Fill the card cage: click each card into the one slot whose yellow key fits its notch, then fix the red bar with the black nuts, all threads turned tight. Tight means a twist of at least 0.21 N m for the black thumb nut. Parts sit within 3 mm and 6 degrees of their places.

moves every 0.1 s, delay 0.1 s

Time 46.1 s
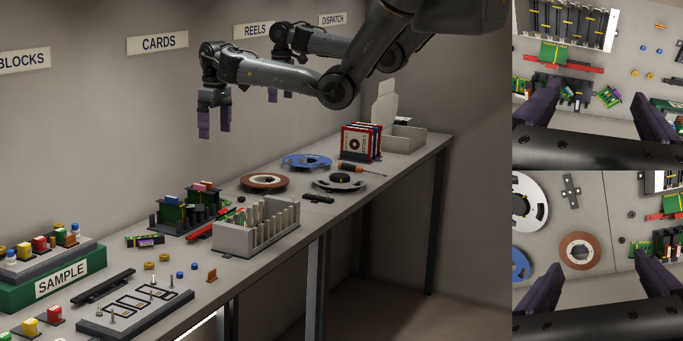C516 R518599828500600500450500413094e600557792 L472605723500600500450500413094e551564687

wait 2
L499499500500500501500
L497499501500500502500
L496499502500500503500
L494498503500500505500
L493498504500499506500
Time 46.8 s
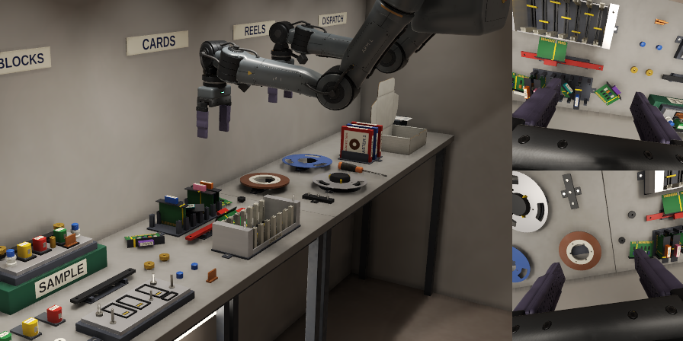C516 R518599828500600500450500413094e600557792 L470605724496600500450498413094e551565686

L492498505500499507500
L491497506501500509500
L491497508501501510500
L492498510501501510500
L493498512502502511500
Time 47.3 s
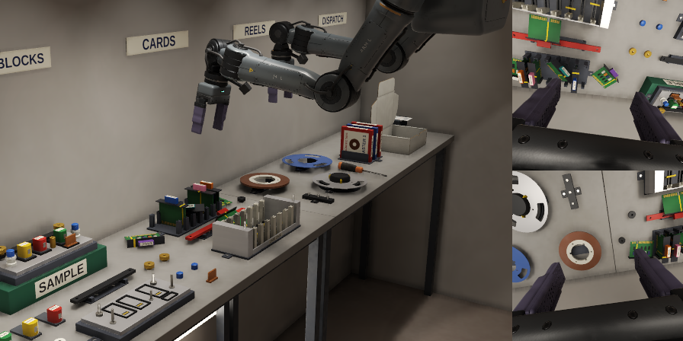C516 R518599828500600500450500413094e600557792 L466603727480598500451490413094e550565681

L495498513502503512500e501504481
L497500515503504512500e501504479
L500502517503505513500e500503478
L500500517504506515500e497502474
L498497513505507516500e494499469
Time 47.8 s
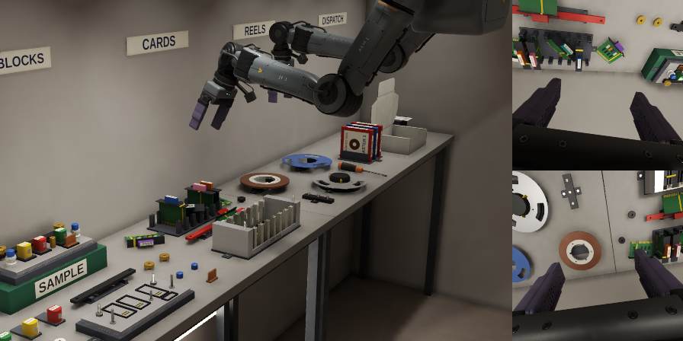C516 R518599828500600500450500413094e600557792 L464603736457590506449481416094e550567670

L491491505506508516500e489494465
L485484497506508516500e486490462
L482480492506508515500e484486461
L484479490505509513500e484483461
L488479489505510512500e484479461
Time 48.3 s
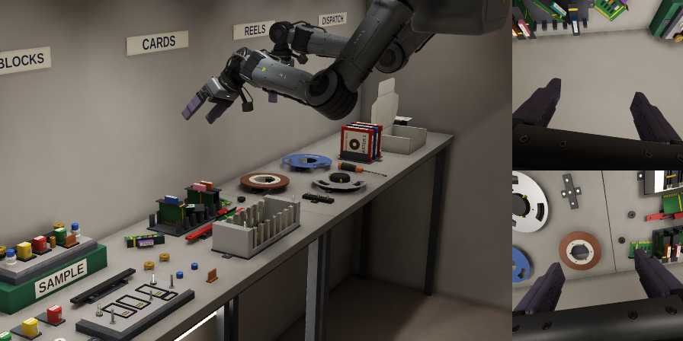C516 R518599828500600500450500413094e600557792 L457595736435572522444473422094e544563650

L493481489505511510500e485476460
L499484489504513508500e487473460
L505487488504514506500e489470460
L511490485503514504500e490467460
L517494484502515501500e491464462
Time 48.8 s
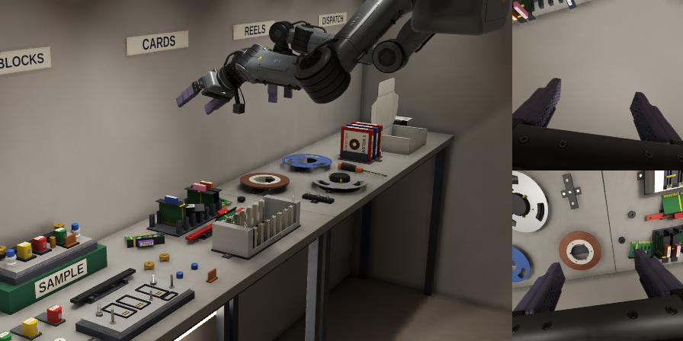C516 R518599828500600500450500413094e600557792 L457586729432559543431468435094e537549628

L530494493502519497500e490460467
L545491514502523494500e486463482
L552489534501523494500e482475502
L551487542500521495500e481486515
L550487540498521495500e480488519
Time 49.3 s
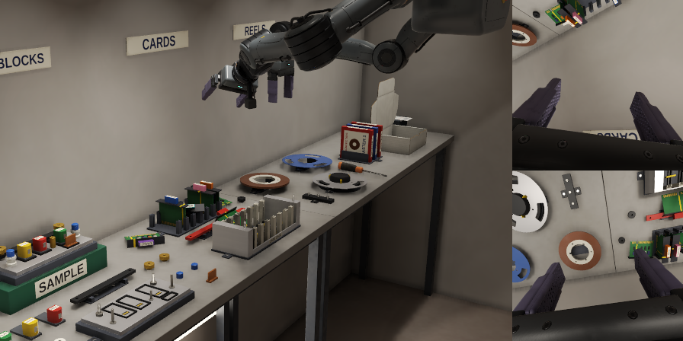C516 R518599828500600500450500413094e600557792 L478582736457561567410475465094e530530615

L549488533497520496500e480486520
L547489525496519497500e481484519
L545492517494518497500e482483519
L542494510492517498500e483481518
L539496503491516498500e485480516
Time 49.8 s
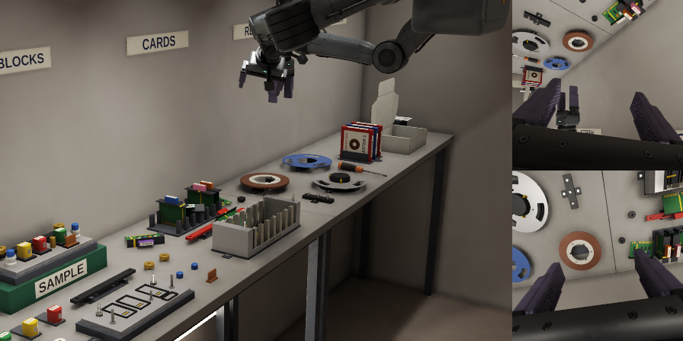C516 R518599828500600500450500413094e600558792 L504576751487569572402480501094e519522625

L535498496490515499500e486477516
L530500491489514500500e487476515
L525500486488513500500e489477515
L520501482488511500500e490474511
L516502478487509501500e491473511
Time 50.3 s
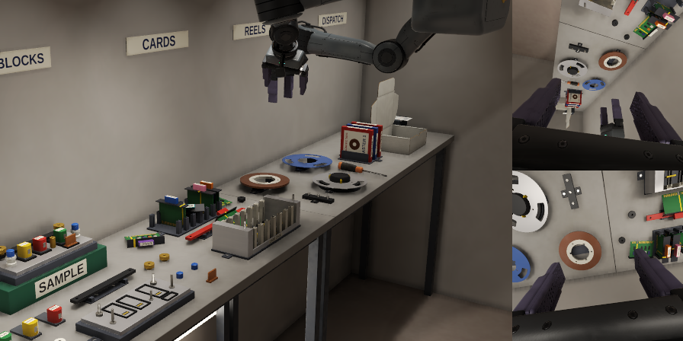C516 R518599828500600500450500413094e600557792 L521576747505582557406485530094e512510633

L512502475487508502500e494477510
L508501474487507502500e495476508
L504500473487506502500e496475508
L502499473487504503500e497477507
L500499473488503503500e498479506
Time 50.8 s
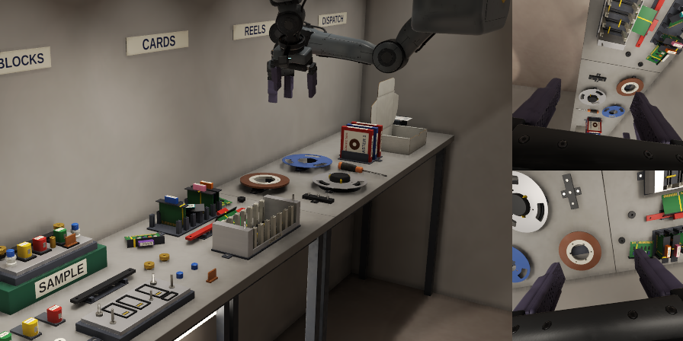C516 R518599828500600500450500413094e600557792 L526576732509594534411492545094e508496637

L498499473489503503500e499478504
L496497474489502503500e499480503
L495496476490501503500e500482505
L496497477490501503500e500484504
L495496479492501503500e502485504
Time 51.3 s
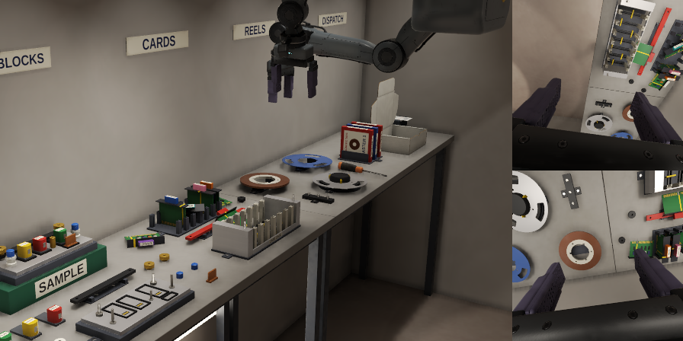C516 R518599828500600500450500413094e600557792 L525575718505599514413497550094e508485640

L495496482493500502500e502487503
L495496484494499502500e501490501
L497496487495500502500e501492502
L497497490496500502500e501493502
L498498493497500501500e501494502
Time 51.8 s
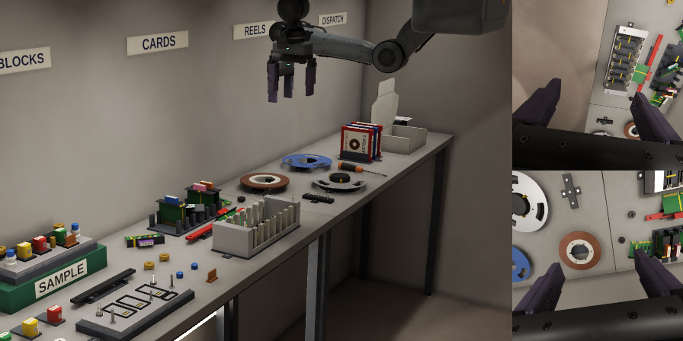C516 R518599828500600500450500413094e600557792 L523573709500600502413499550094e509478640

L499499496
hold
hold
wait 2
R499498500501499500500
R496494501502498501500
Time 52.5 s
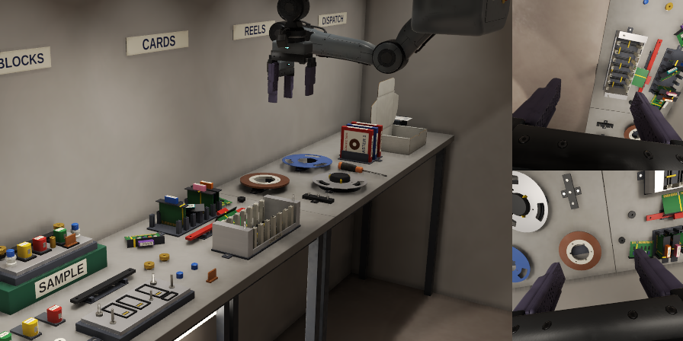C516 R518599828500600500450500413094e600558792 L523572707500600500413500550094e509477640

R492490502504496501500
R489486503507493502500
R486481503509491503500
R483477502510490502500
R481474501512488502500
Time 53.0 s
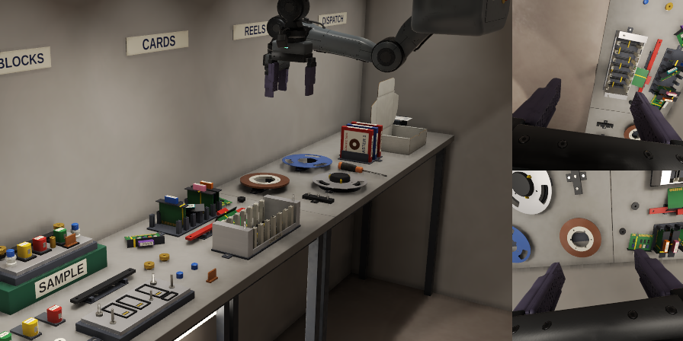C516 R513593829496599510460508409094e599556794 L523572707500600500413500550094e509477640

R479471499514486503500
R478469497515484503500
R477467495517482502500
R477467491519481501500
R478468488520480501500
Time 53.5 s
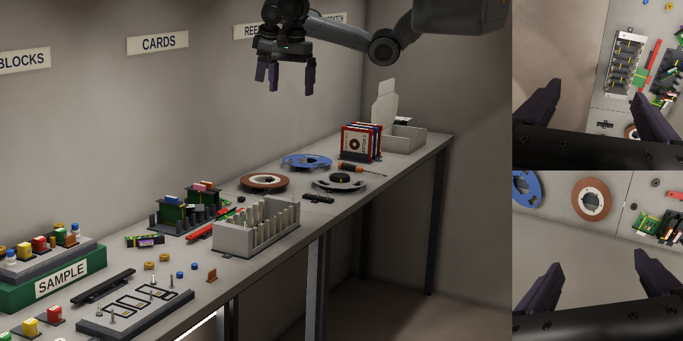C516 R502576827485593534485532406094e596551800 L523572707500600500413500550094e509477640

R479470485520479500500
R481474482521478498500
R482478481522477498500
R483484483523474500500
R483496487521469504500
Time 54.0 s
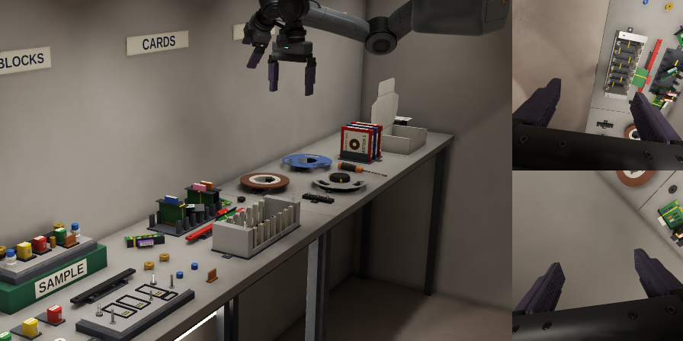C516 R491561818465573558521567429094e594543809 L523572707500600500413500550094e509477640

R487508489513468506500 L500500500
R493516486505469505500e526489533
R498518480499471502500e521484530
R504519476495473499500e516477528
R511518474492475496500e512472526
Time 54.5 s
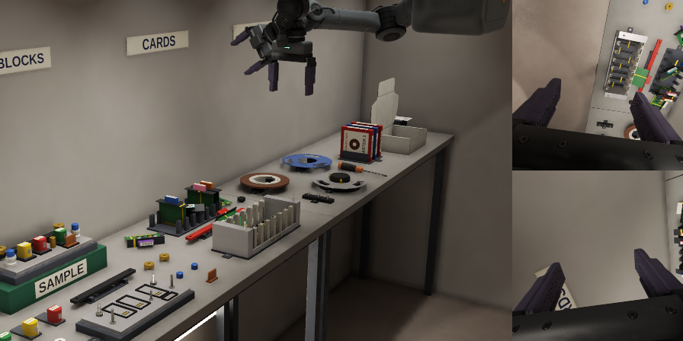C516 R485564810431556545543582463094e604535827 L523572707500600500413500550094e509477640

R519518475490477491500e507465524
R525516480490481487500e502461520
R530513488491485484500e500459516
R534511496493490482500e499458513
R537508505494495481500e499459510
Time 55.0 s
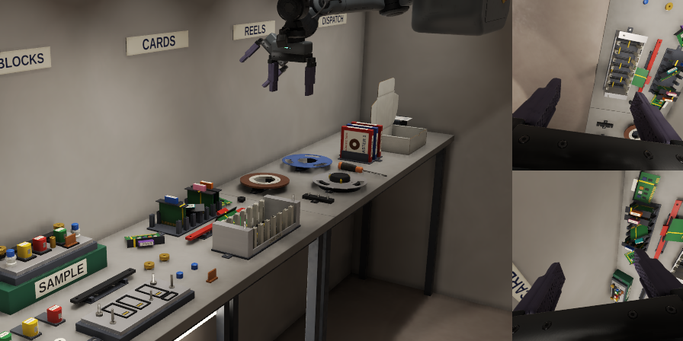C516 R497574798432573503571566477094e607516839 L523572707500600500413500550094e509477640

R540506512495499480500e501463508
R543504518496502480500e502463506
R543501520497504481500e503466504
R543498522498507481500e505469504
R541495522498509482500e504471502
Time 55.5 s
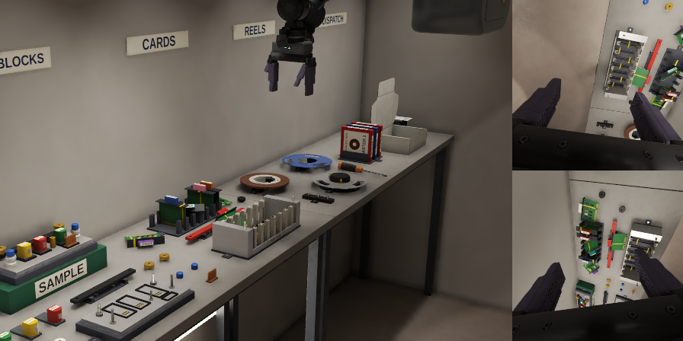C516 R520578806463593497590535474094e608495844 L523572707500600500413500550094e509476640

R539493521499509484500e506474502
R535491519499509486500e507478502
R530492516499509488500e504482500
R525492513500508490500e504485500
R520493510500507492500e502488499
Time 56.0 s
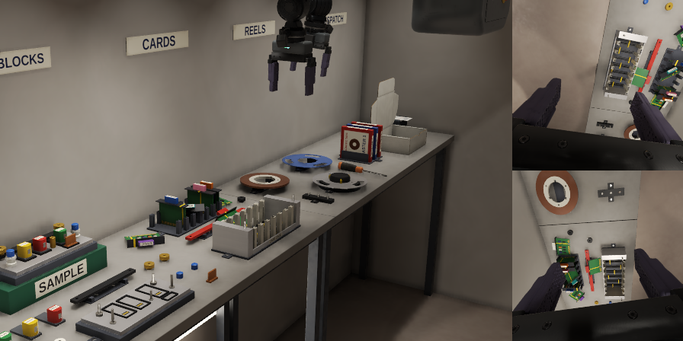C516 R541575818490600499590508458094e612482845 L523572707500600500413500550094e509477640

R516495508500505494500e503491500
R509496505500503496500
R504498502
hold
hold
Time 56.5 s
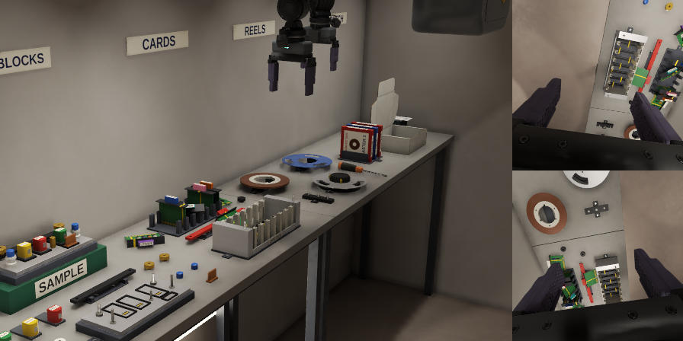C516 R548573822500600500587500451094e613478845 L523572707500600500413500550094e509477640

hold
R500501500 L500501500
R500505500e500504500 L500504500e500505501
R500510500e500509500 L500510500e500510501
R500515499e500515500 L500515500e500515501
R500518499e500518500 L500518500e500518501
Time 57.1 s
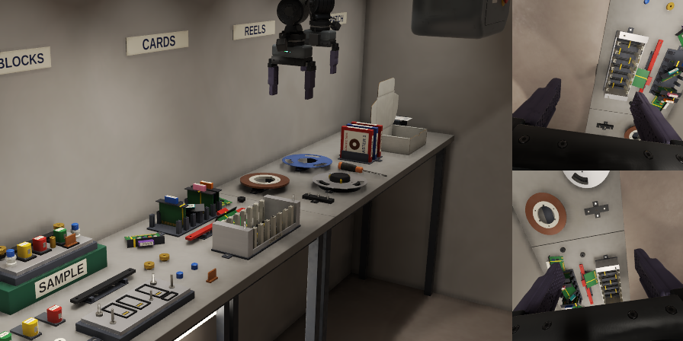C516 R548576822500600500587500451094e613480845 L523576707500600500413500550094e509479641

R500522500e499520500 L500522500e499521501
R500520500e499518500 L500520500e500519501
R500519500e500518500 L500518500e500518501
R500517500e500517500 L500517500e500517501
R500515500e500515500 L500515500e500515500
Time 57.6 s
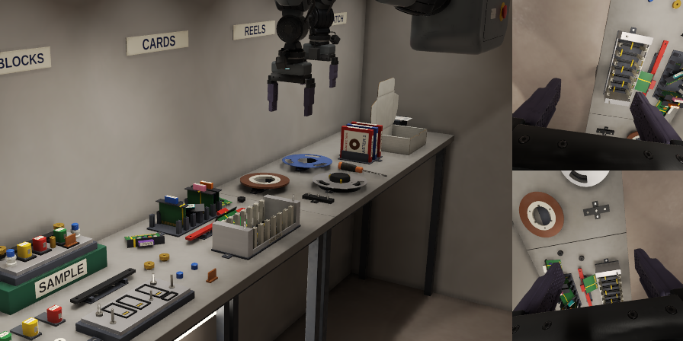C516 R548586822500600500587500451094e613491845 L523586707500600500413500550094e509489641

R500513500e500514500 L500513500e501514500
R500516500e500517500 L500516500e501516501
R500518500e500519500 L501519500e500519501
R500518500e500518500 L500518500e500519500
R500518500e500517500 L500517500e500517500
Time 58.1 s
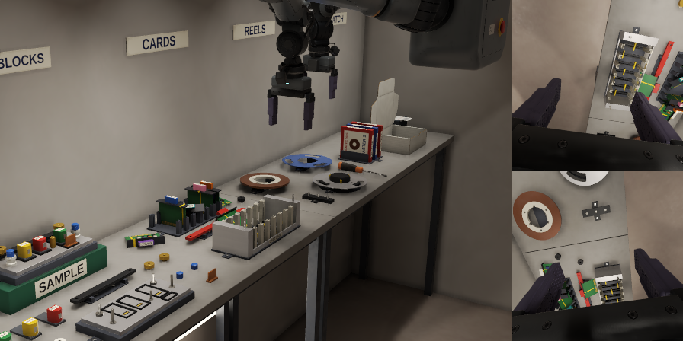C516 R548596822500600500587500451094e613500845 L523596707500600500413500550094e509499641

R500516500e500516500 L500516500e500516500
R500516500e500516500 L500517500e500516501
R500516500e500516500 L500516500e500516500
R500515500e500516500 L500514500e500516500
R500514500e500515500 L500514500e500515500
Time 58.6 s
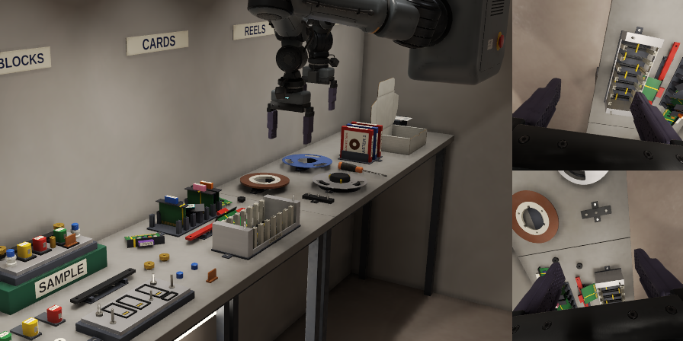C516 R548605822500600500587500451094e613509845 L523605707500600500413500550094e509508641

R500514500e500514500 L500514500e501515500
R500517500e500517500 L500517500e500517500
R500518500e500517500 L500518499e500517501
R500515500e500515500 L500515500e500515501
R500514500e500514500 L500514500e501515500
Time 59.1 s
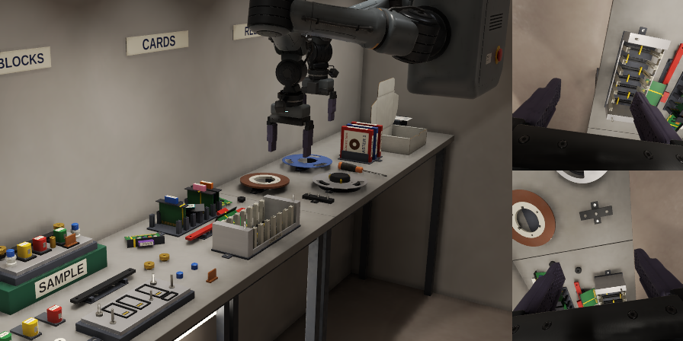C516 R548614822500600500587500451094e613518845 L523614707500600500413500550094e509517641

R500517500e500517500 L500517500e501517501
R500519500e500519500 L500519500e500519501
R500517500e500518500 L500517500e500518501
R500515500e500516500 L500515500e500516500
R500515500e500515500 L500515500e500515500
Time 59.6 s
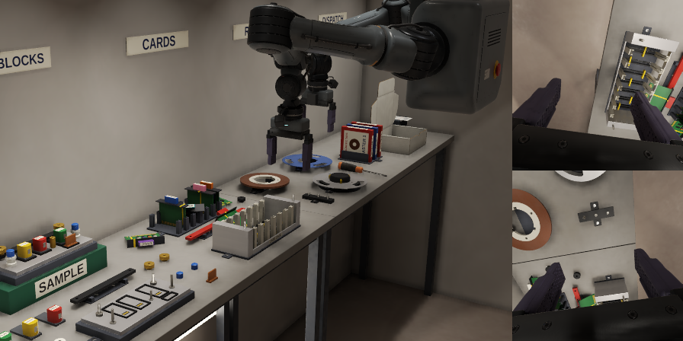C516 R548623822500600500587500451094e613527845 L523623707500600500413500550094e509526641

R500514500e500514500 L500514500e501515500
R500511500e501514500 L500511500e501513499
R500506500e501509500 L500506500e501508499
hold
hold
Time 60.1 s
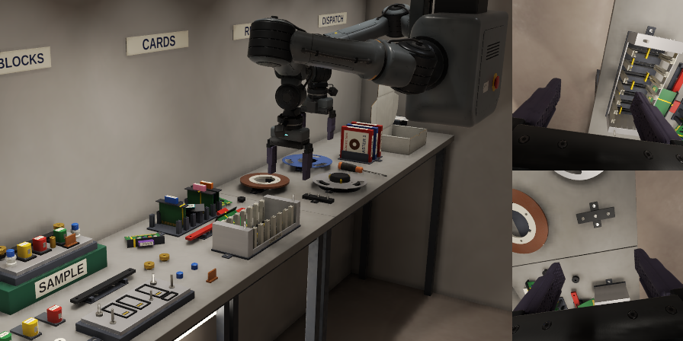C516 R548629822500600500587500451094e613535845 L523629707500600500413500550094e509533640

hold
hold
hold
B502502500
B509507500
B518515500
